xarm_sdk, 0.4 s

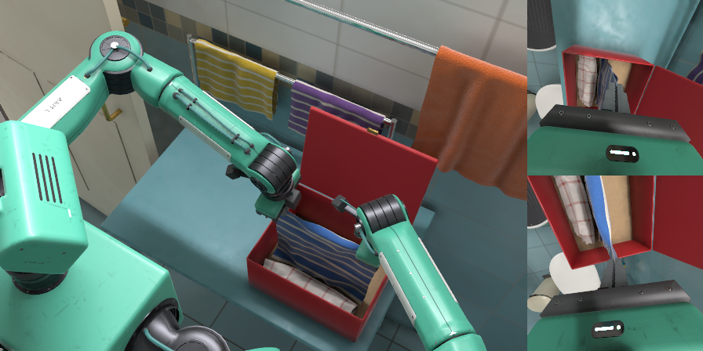R 509 -363 233, 21 1 -98, 98 4 21, 2. L 501 -143 233, 21 0 -98, 98 3 21, 2. Base. Camera -87 -480 1328, 48 31 -82, 53 -85 -1
right.set_servo_cartesian([508.9, -362.6, 233.1, 167.8, 0.1, 92.1])
right.set_gripper_position(18)
left.set_servo_cartesian([500.5, -142.5, 233.1, 167.7, 0.2, 91.8])
left.set_gripper_position(19)
base.move(0.0, 0.0, 0.0)

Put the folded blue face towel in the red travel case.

right.set_servo_cartesian([547.1, -362.6, 204.0, 164.2, 0.2, 92.0])
right.set_gripper_position(0)
left.set_servo_cartesian([538.1, -142.3, 203.5, 164.5, 0.3, 91.8])
left.set_gripper_position(0)
